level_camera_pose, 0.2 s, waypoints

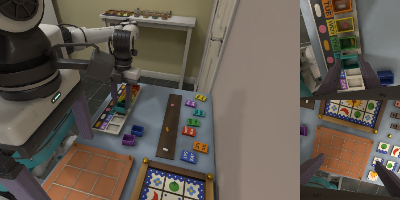R -134 281 169, 0 100 0, -14 0 -99, 128. L -104 449 535, -9 99 -5, 97 7 -25, 42. Base. Camera 504, 2 62 78, 100 -3 0
R467570292500600500486500401128 L474612384491599495597507475042 B500500500

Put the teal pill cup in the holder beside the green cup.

R466570292 L474613384491600495597507475037
